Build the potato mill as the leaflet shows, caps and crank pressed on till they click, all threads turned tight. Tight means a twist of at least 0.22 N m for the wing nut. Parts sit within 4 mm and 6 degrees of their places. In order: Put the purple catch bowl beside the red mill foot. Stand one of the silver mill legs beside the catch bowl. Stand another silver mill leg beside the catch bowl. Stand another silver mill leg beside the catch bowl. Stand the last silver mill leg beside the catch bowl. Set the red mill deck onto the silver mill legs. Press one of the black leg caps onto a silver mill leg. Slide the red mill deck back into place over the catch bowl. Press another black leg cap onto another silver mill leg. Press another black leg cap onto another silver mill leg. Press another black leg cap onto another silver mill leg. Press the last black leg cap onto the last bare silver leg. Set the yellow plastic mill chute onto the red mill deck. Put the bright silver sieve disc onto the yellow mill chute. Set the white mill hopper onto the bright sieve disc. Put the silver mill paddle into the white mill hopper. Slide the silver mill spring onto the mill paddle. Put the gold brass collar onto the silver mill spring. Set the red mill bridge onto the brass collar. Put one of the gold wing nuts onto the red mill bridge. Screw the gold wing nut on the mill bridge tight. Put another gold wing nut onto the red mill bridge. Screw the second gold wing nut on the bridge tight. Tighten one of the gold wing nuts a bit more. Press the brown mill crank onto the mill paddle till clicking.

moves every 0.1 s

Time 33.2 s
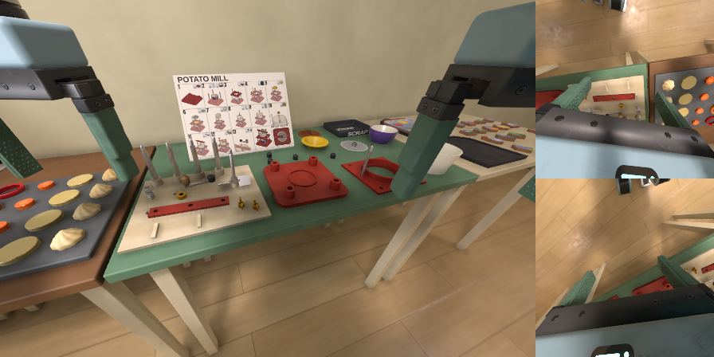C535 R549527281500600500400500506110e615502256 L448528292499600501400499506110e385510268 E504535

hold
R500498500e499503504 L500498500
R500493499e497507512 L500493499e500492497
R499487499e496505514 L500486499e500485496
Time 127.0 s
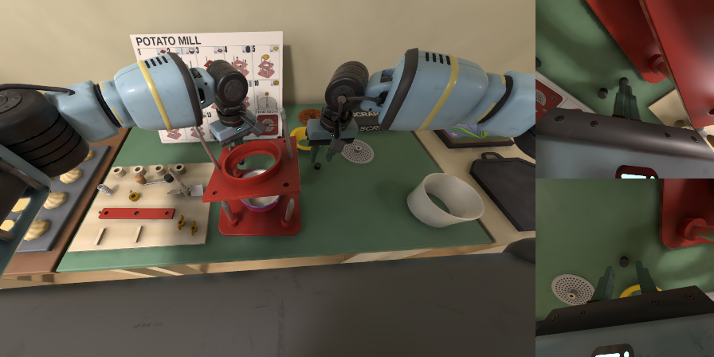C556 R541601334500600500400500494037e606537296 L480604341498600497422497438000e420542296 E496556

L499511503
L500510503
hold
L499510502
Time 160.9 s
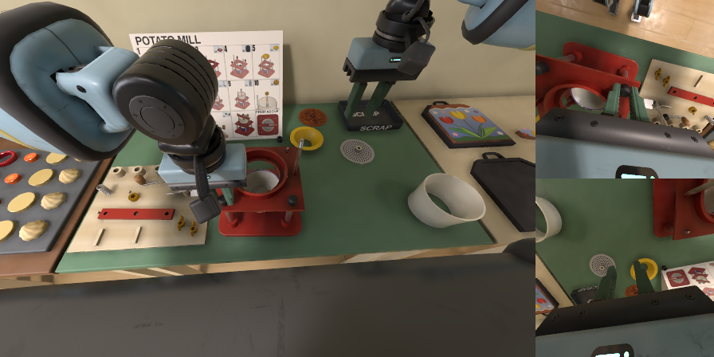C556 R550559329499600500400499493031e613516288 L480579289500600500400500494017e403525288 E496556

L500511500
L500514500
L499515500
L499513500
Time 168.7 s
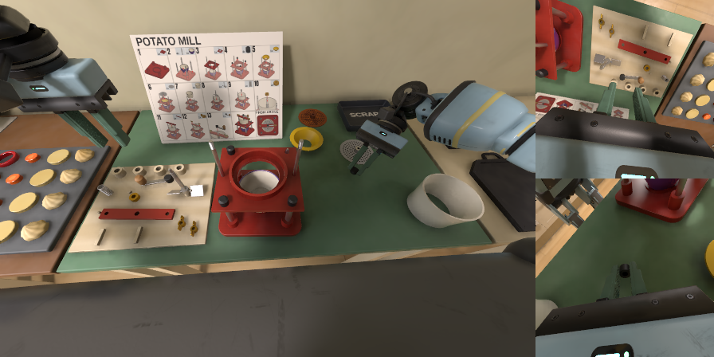C556 R564602323444563446431500572018e623551283 L430560310500600499400500494030e373525263 E496556

R510514485489506511500e508514489
R508512488492505509500e506510492
R507509492494504507500
R503505496
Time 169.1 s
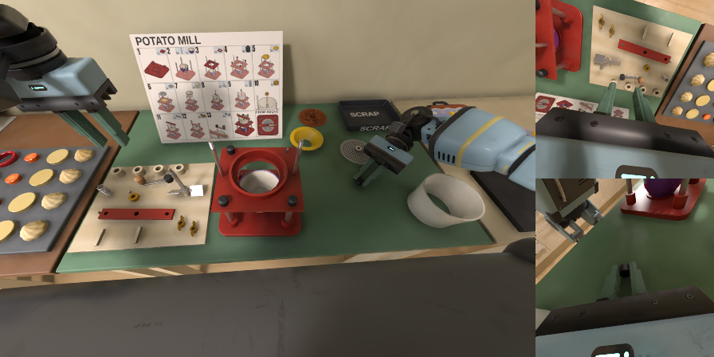C556 R568607317431546444437500578018e626556279 L430559309500600499400500494030e373525263 E496556

R501502499499500501500
hold
hold
hold
R499501499
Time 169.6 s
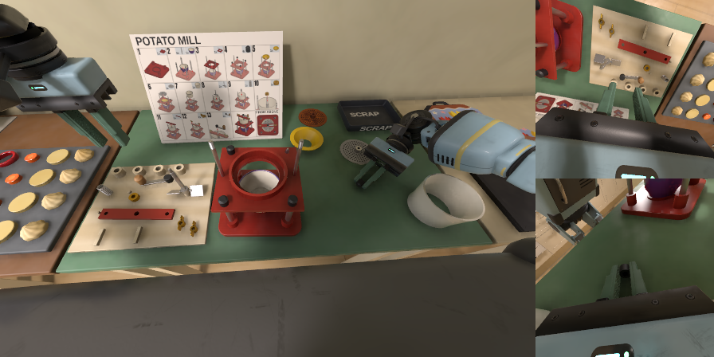C556 R568607317431545444437500578018e625556279 L430559310500600499400500494030e374525263 E496556

R499503499
R500504500
R500504500
R500504500
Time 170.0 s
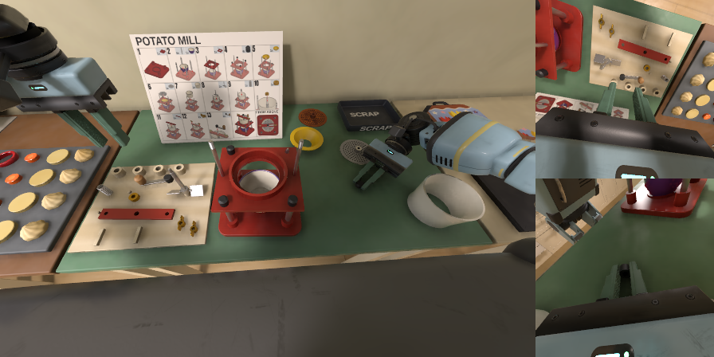C556 R568609317431545444437500578018e625557279 L430559310500600499400500494030e374525263 E496556

R500500500
hold
hold
hold
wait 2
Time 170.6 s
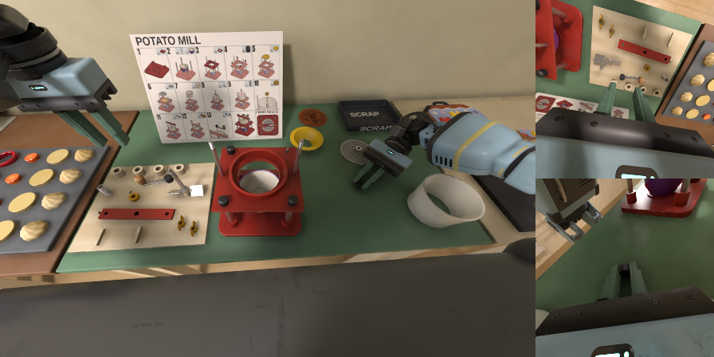C556 R568609317431545444437500578018e625557279 L430560310500600499400500494030e374525263 E496556

R500500500500500500516
hold
hold
hold
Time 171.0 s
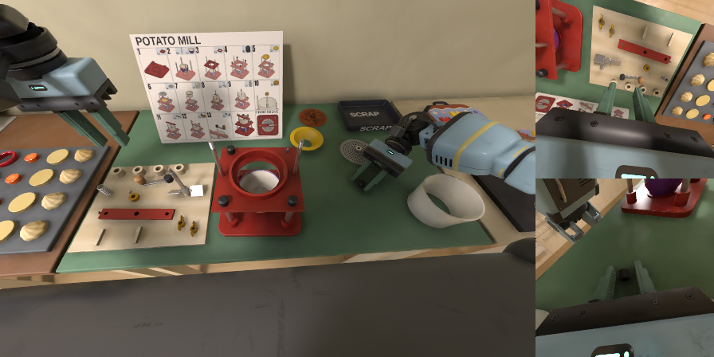C556 R568609317431545444437500578034e625557279 L430559310500600499400500494030e374525263 E496556

hold
hold
hold
hold
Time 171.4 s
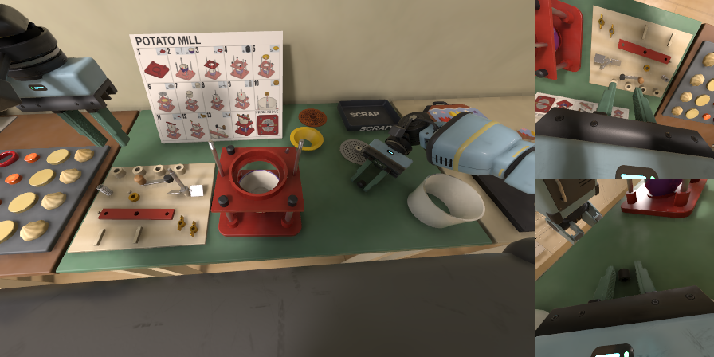C556 R568609317431545444437500578034e625557279 L430559310500600499400500494030e374525263 E496556

R500498500503500496500
R500497501507500492500
R500496501510500489500
R501496500511500486500
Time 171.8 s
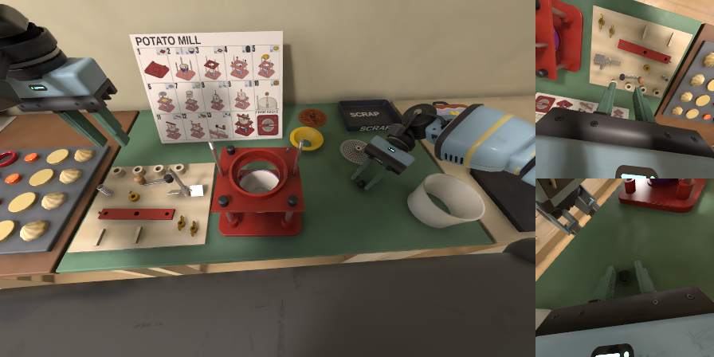C556 R568607317438560450437500578034e628553277 L430559310500600499400500494030e374525263 E496556

R501497500512500485500
R500499501512500485500
R500500501512500485500
R501500501512500485500
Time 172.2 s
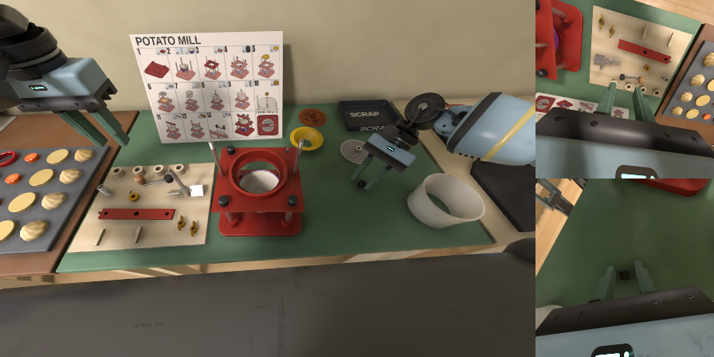C556 R568607317454581463437500578034e631547274 L430560310500600499400500494030e374525263 E496556

R501500501512500486500
R501499501512500486500
R501499501512500485500
R501499501512500485500
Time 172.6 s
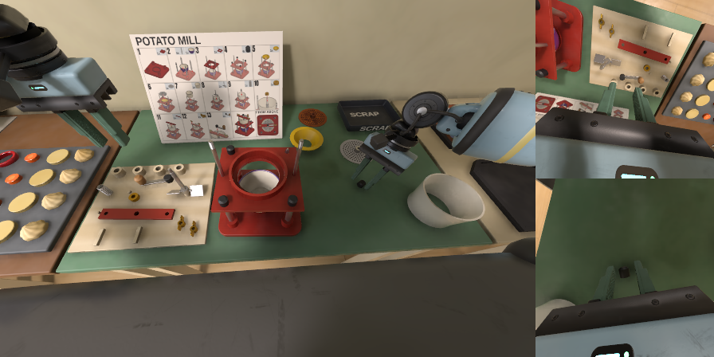C556 R568607317474594479437500578034e633543273 L430560310500600499400500494030e374525263 E496556

R501499501512500485500e498489503
R501500501512500485500
R500500501512500485500
R500501501512500486500
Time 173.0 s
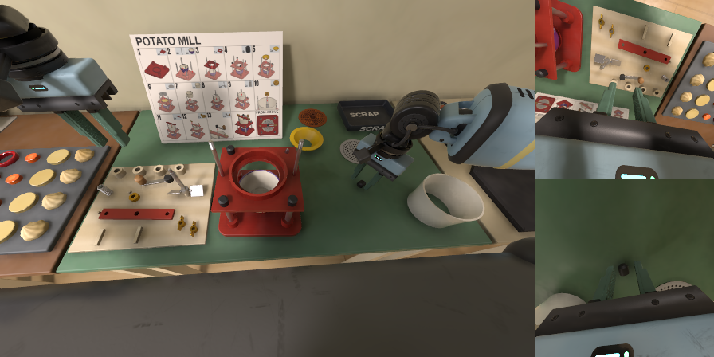C556 R568607318497600497437500578034e632540274 L430560310500600499400500494030e374525263 E496556

R501500501512499486500
R501500500512499485500
R500499500512500485500
R500499501511500486500
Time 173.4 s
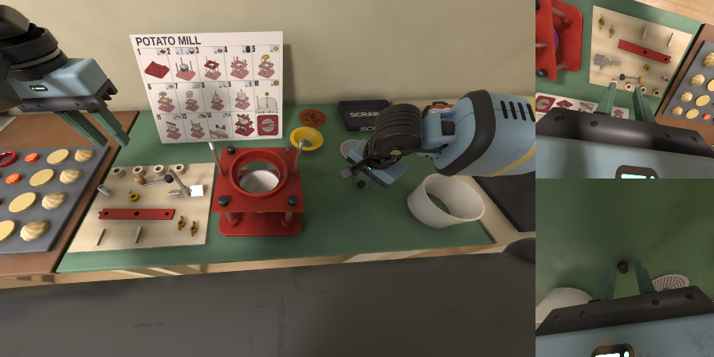C556 R569607318519597515437500578034e628539279 L430560310500600499400500494030e374525263 E496556

R500499501509500488500
R500500500507500491500
R500499500504500495500
hold
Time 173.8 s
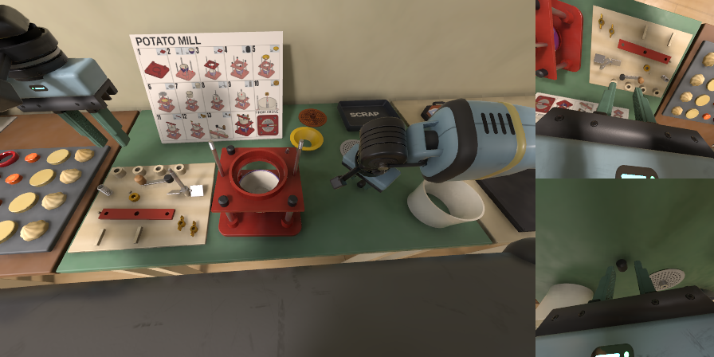C556 R569607318529593524437500578034e624539283 L430560310500600499400500494030e374525263 E496556

hold
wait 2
R503505499
R505510498
R504512498
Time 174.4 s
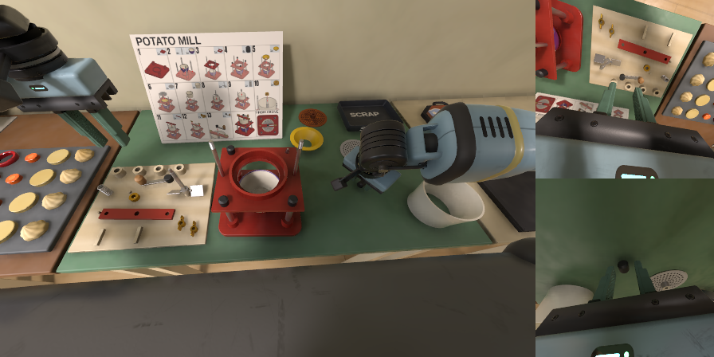C556 R570609318529593523437500578034e625540282 L430560310500600499400500494030e374525263 E496556

R501510499
R500505500
R500502500
Re499497501
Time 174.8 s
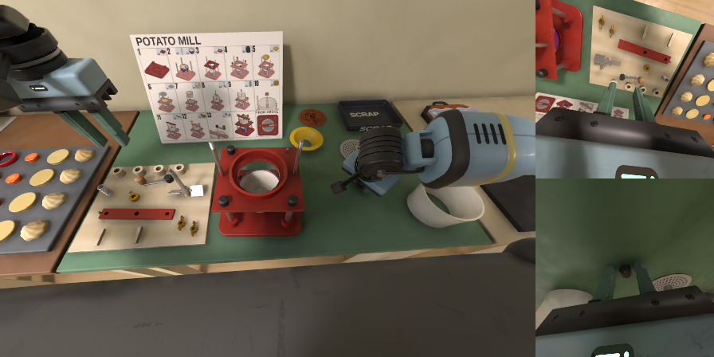C556 R570611318529593524437500578034e625541282 L430560310500600499400500494030e374525263 E496556

hold
hold
R499500500
R498499500499500501467
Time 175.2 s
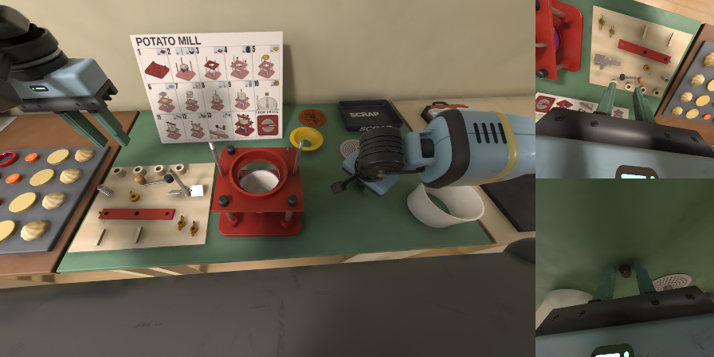C556 R570611318529593524437500578034e625540282 L430560310500600499400500494030e373525263 E496556

R498498500
R500499500500500500500
hold
R500500499
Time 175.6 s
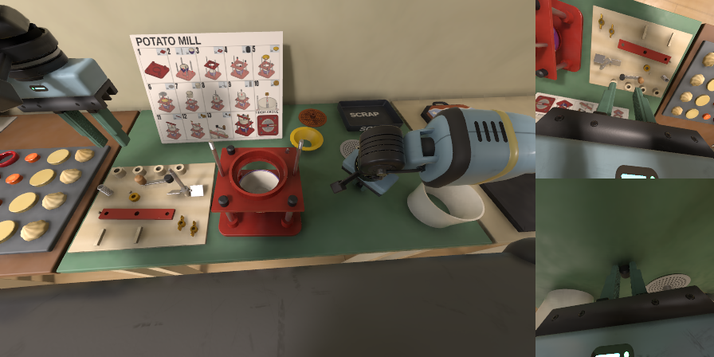C556 R570611318529593523437500578018e625540282 L430560310500600499400500494030e374525263 E496556

hold
hold
hold
R500497500497500504500
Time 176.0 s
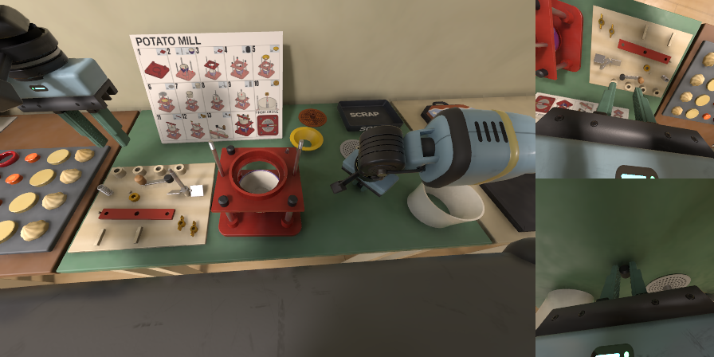C556 R570611317528593523437500578018e625540282 L430560310500600499400500494030e374525263 E496556

R500494500494500508500
R500494500491500511500
R500496500489500514500
R500498499488500515500
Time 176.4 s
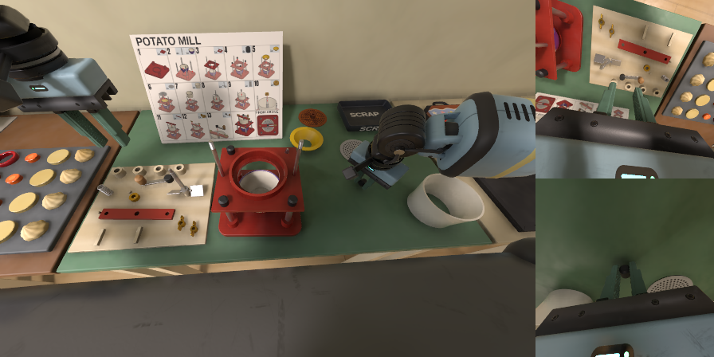C556 R570608317510599509437500578018e629539277 L430560310500600499400500494030e374525263 E496556

R500499499488500515500
R500499500488500514500
R500499500488500514500
R499499500488500515500
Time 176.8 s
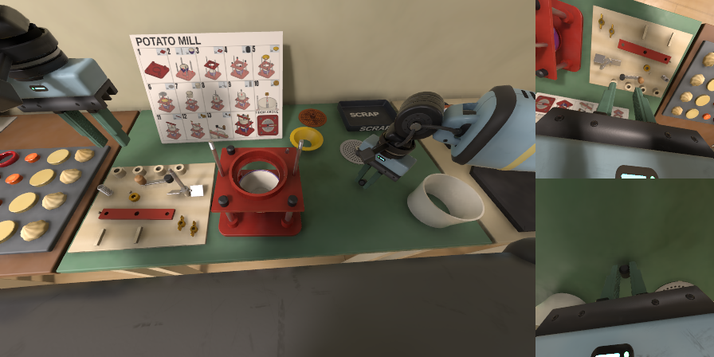C556 R569608317488599491437500578018e633540273 L430560310500600499400500494030e374525263 E496556

R500499499488501515500
R500498499488501515500
R500498499488500514500
R500499500488500514500
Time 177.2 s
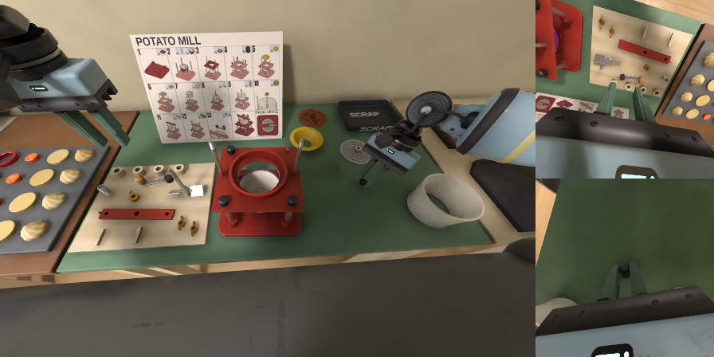C556 R569607317467590473437500578018e634543272 L430560310500600499400500494030e373525263 E496556

R499502499488500514500
R499502499488500515500
R500502499488500515500e495508506
R500502500488500514500
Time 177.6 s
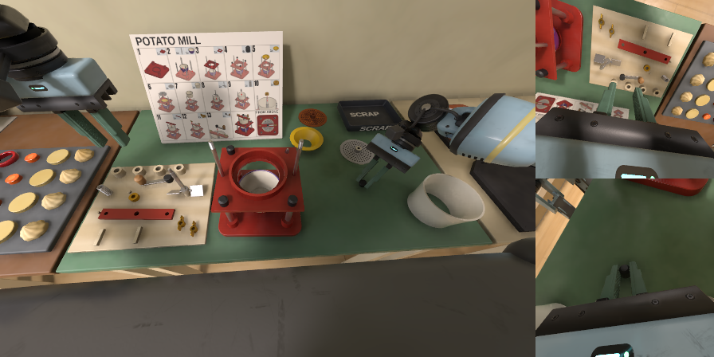C556 R569607317448574458437500578018e632547273 L430559309500600499400500494030e373525263 E496556

R500501500488500514500
R500501499488500514500
R500501499489500514500
R500501500491500512500
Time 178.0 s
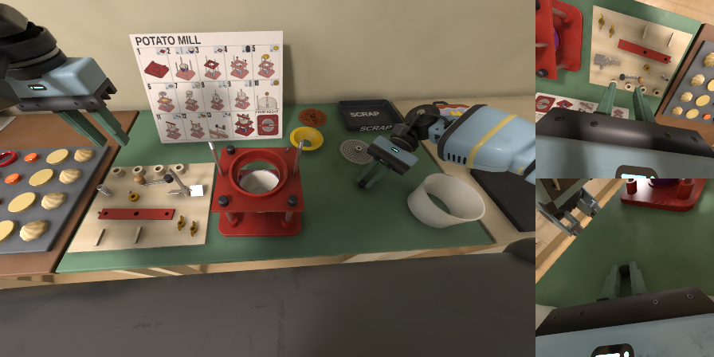C556 R569607317434553447437500578018e628553276 L430559309500600499400500494030e374525263 E496556

R500501500493500509500
R500500500
hold
hold
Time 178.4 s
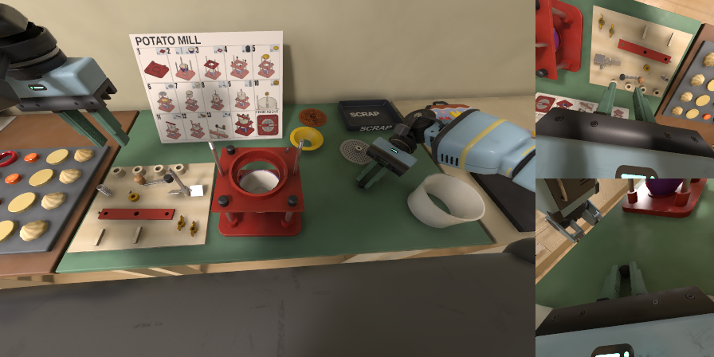C556 R569607317431547445437500578018e626555278 L430559309500600499400500494030e374525263 E496556

hold
R500501500
R500503500
R500504500
R500504500
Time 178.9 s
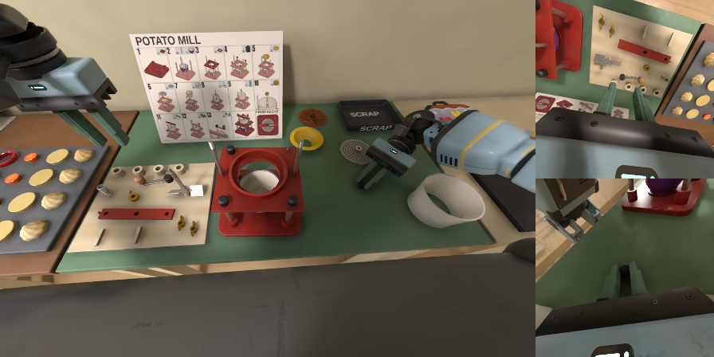C556 R569608317431547445437500578018e626556278 L430559309500600499400500494030e374525263 E496556

R500504500
R500500500
hold
hold
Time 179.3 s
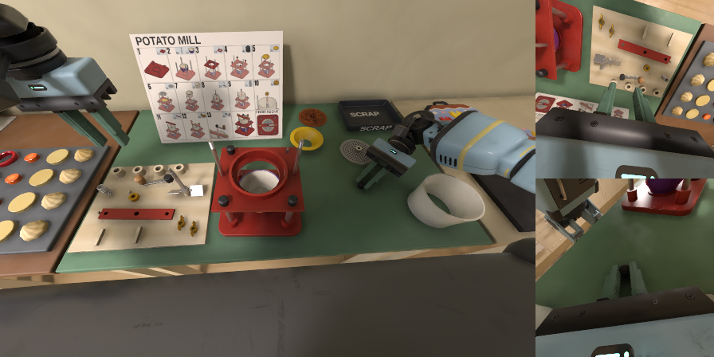C556 R569608317431547445437500578018e626556278 L430559309500600499400500494030e374525263 E496556

hold
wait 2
R500500500499500500518
hold
hold
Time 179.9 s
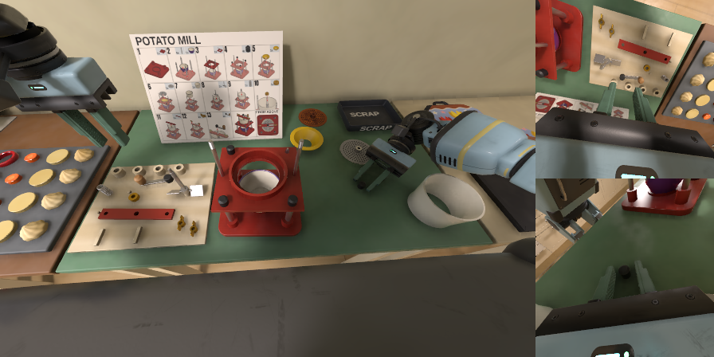C556 R569608317431547444437500578036e626556278 L430559309500600499400500494030e374525263 E496556

hold
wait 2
R500498500503500497500
R500496500507500493500
R500494500510500490500
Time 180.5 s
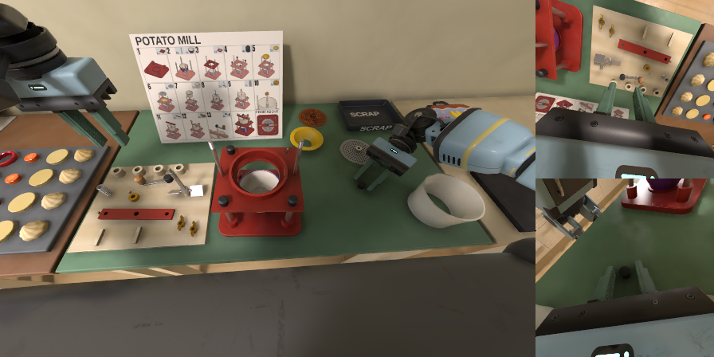C556 R569607317434553447437500578036e628554277 L430559309500600499400500494030e374525262 E496556

R500494500511499487500
R500494501512498486500
R500495501512497487500
R500495500512497487500
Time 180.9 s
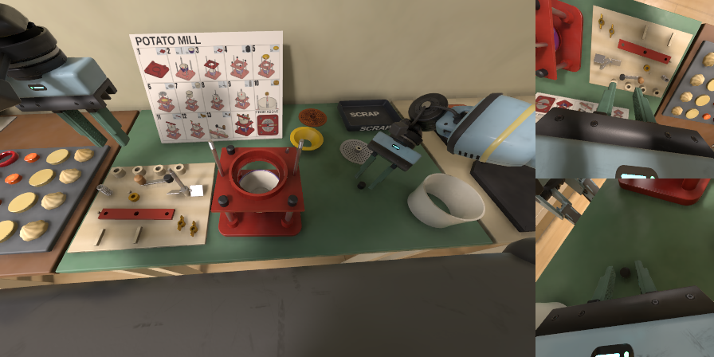C556 R569605317448573456435499576036e631548274 L430559309500600499400500494030e374525263 E496556

R501495500512497487500
R501494501512497487500
R500495501511496487500
R500496501512495487500
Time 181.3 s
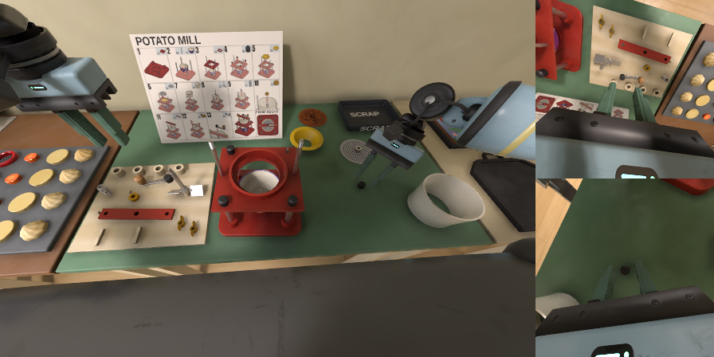C556 R569603317466589469431499572036e633543273 L430559309500600499400500494030e374525263 E496556

R501497501513494488500
R502498500512494489500e501490499
R502499501512494489500
R501498502513494489500
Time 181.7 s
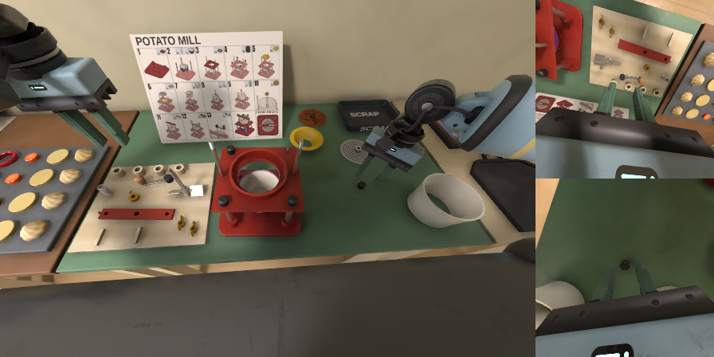C556 R570602317485598485425499566036e633539273 L430559310500600499400500494030e374525263 E496556

R500498501512494490500
R500498501510495491500
R501499500507496493500
hold
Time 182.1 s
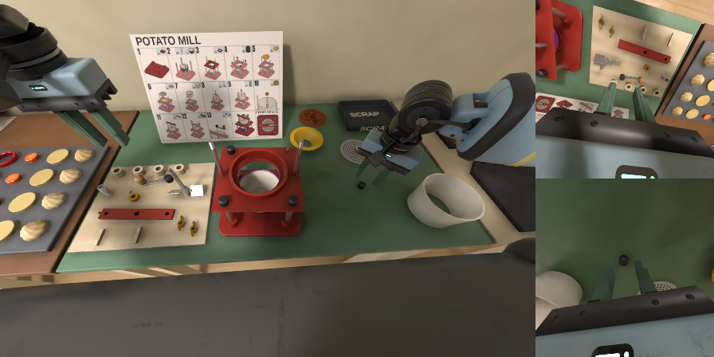C556 R570602318499600500420500560036e633538273 L430560310500600499400500494030e374525263 E496556

R500500500
R500500501500500500500
hold
hold
hold
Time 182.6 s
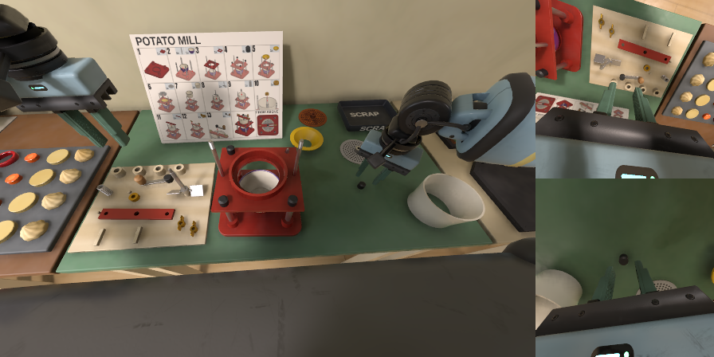C556 R570602318500600500419500559036e632538273 L430560310500600499400500494030e374525263 E496556

R499508498
R499516497
R499519497
R499516499
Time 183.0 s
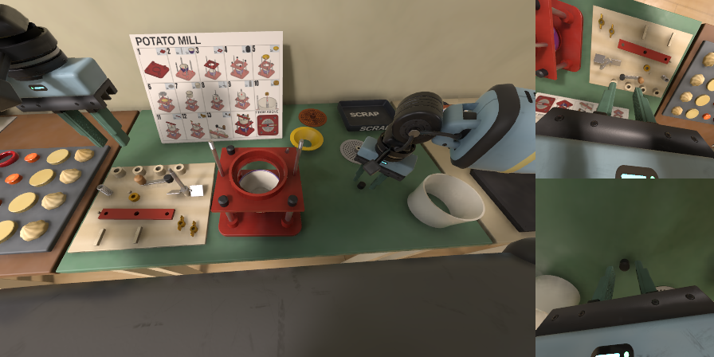C556 R570607317500600500419500559036e632540273 L430560310500600499400500494030e374525263 E496556

R500509500
hold
hold
R500500500500500500464
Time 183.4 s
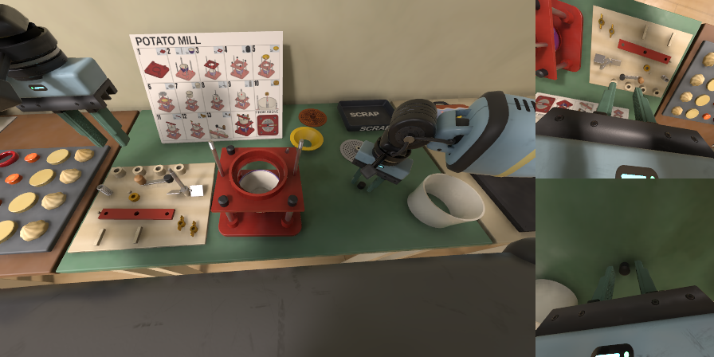C556 R570609317500600500419500559036e632541274 L430560310500600499400500494030e374525263 E496556

hold
hold
hold
hold
hold
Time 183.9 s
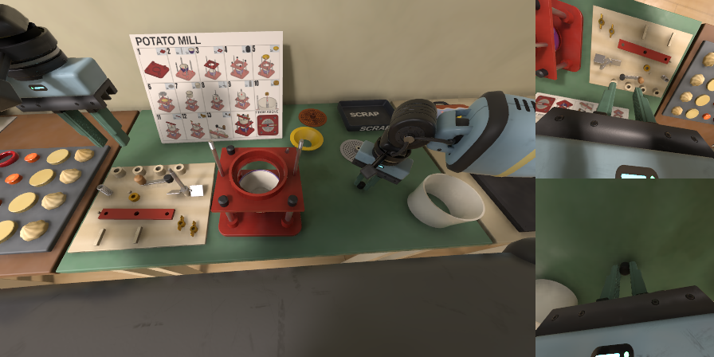C556 R570609317500600500419500559018e632541274 L430560310500600499400500494030e374525263 E496556

R499488500
R497474500
R489463501500498500500e495483506
R481459502500495500500
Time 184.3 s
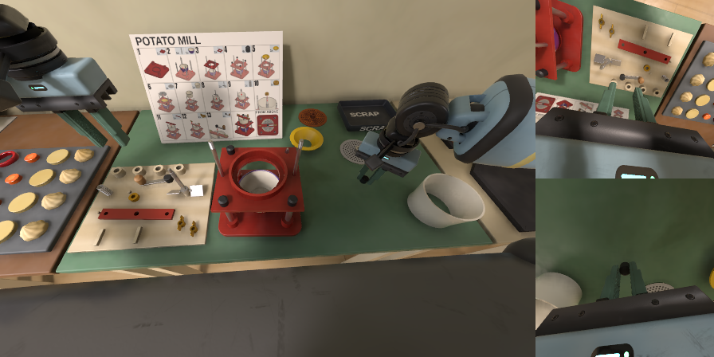C556 R568599317500600501419499558018e631537274 L430559309500600499400500494030e373525263 E496556

R471461503499492500500
R463466504499489500500
R459471505500489500500
R457472505500489500500
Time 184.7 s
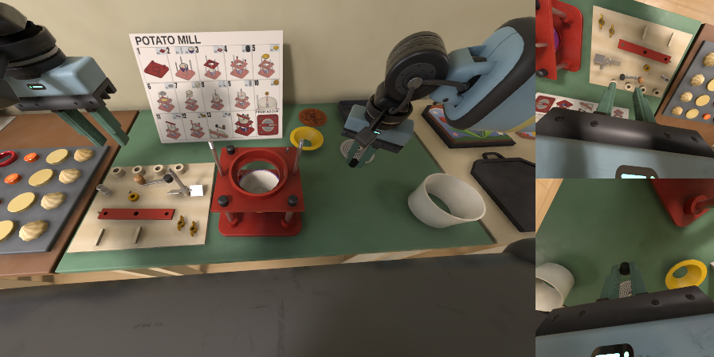C556 R553584318500600500411500546018e622530284 L430559309500600499400500494030e374525262 E496556

R457473504500488500500e466484524
R458474504500488500500e466481520
R458474504500489500500
R458475504500489500500
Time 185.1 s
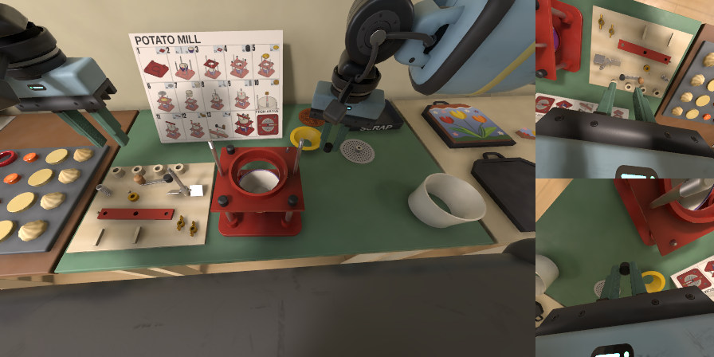C556 R534572320501600499404501529018e606522294 L430559309500600499400500494030e374525263 E496556

R456474505501488501500
R459483504500488501500
R468501503500491500500
R479517502500495500500
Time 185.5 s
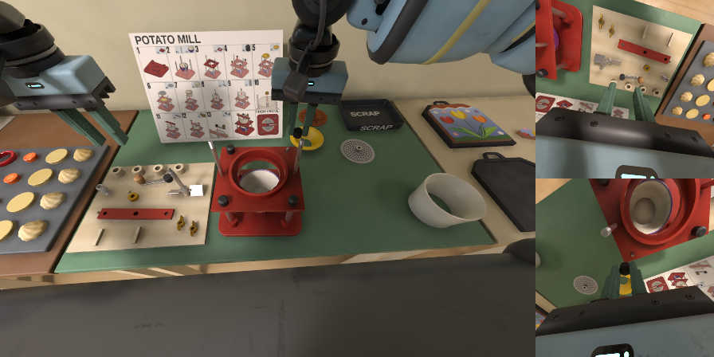C556 R517565322500600500401500513018e590519300 L430559309500600499400500494030e374525263 E496556

R491522501
R497518500
R500510500
Re502498499
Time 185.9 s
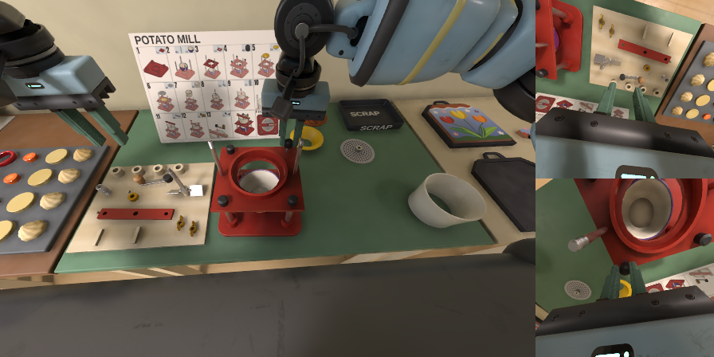C556 R514573322500600500401500511018e588523301 L430559309500600499400500494030e374525262 E496556

R500500500
hold
hold
hold
R500501500
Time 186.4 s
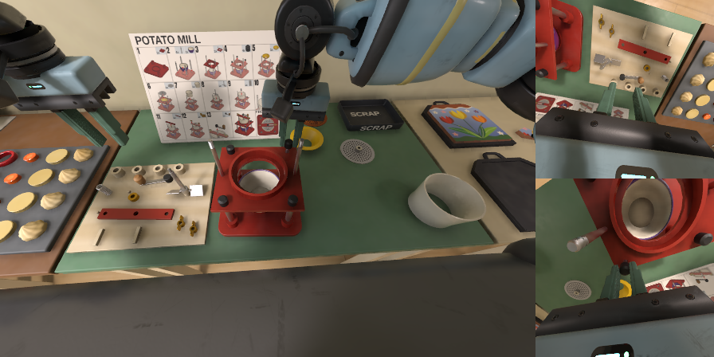C556 R514573322500600500401500511018e588522301 L430559309500600499400500494030e374525262 E496556

R499503500
R499504499
R499504500
R500504500
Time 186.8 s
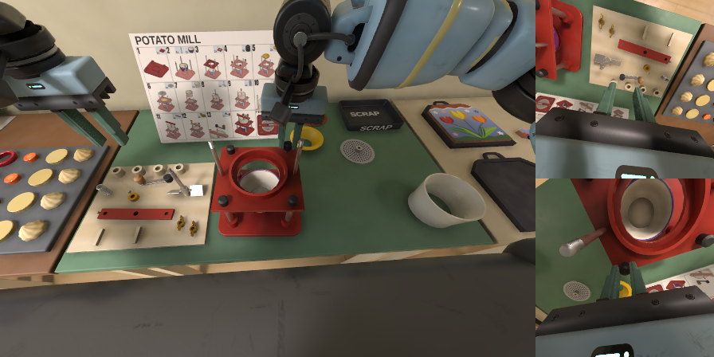C556 R514575322500600500401500511018e588523301 L430559309500600499400500494030e374525262 E496556

R500505500
R500505500
R500504500
R500503500
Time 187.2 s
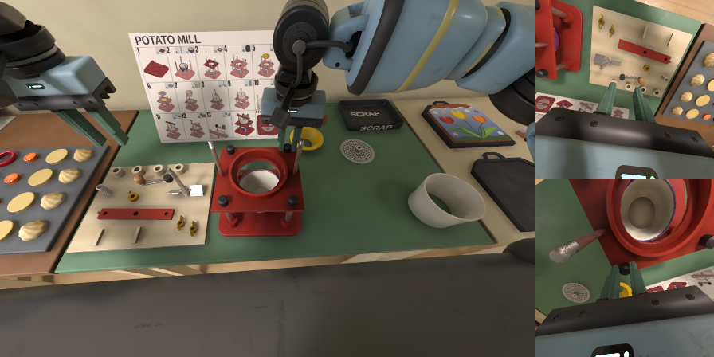C556 R514576322500600500401500511018e588524302 L430559309500600499400500494030e374525262 E496556

hold
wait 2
R500504500
R500508500
R500512500
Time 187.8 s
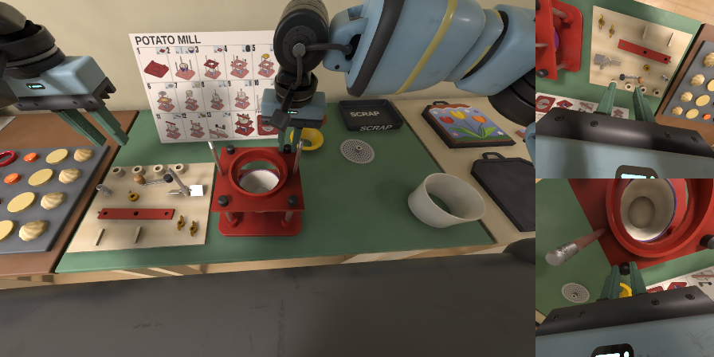C556 R514577322500600500401500511018e588524302 L430559309500600500400500494030e374525263 E496556

R501515500
R501515500
R501514500
R501510500
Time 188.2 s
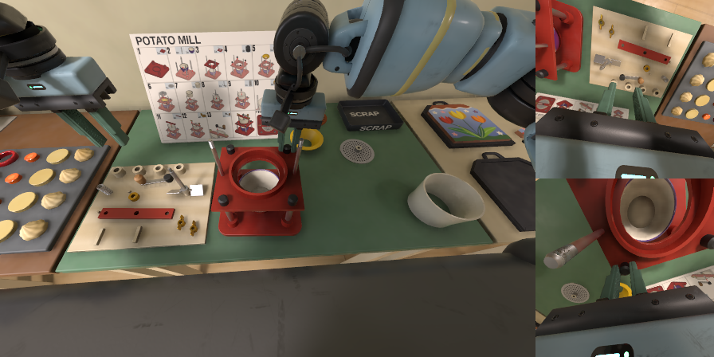C556 R514577322499600501401499512018e588525302 L430559309500600500400500494030e374525263 E496556

R501505500
R500504500
hold
R500504499500499500500
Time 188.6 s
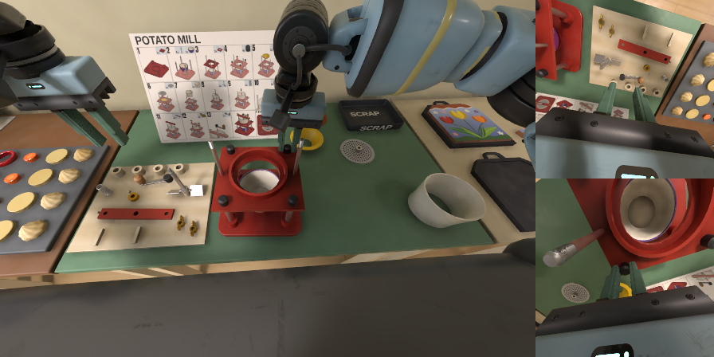C556 R514577322500600500401500511018e588525302 L430559309500600499400500494030e374525263 E496556

hold
hold
R500503500
R500501500499500500513
hold
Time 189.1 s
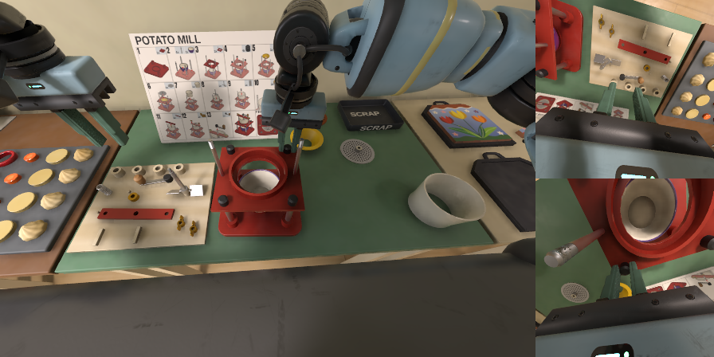C556 R514577322500600500401500511020e588525302 L430559309500600499400500494030e374525263 E496556

hold
hold
hold
hold
R501487501
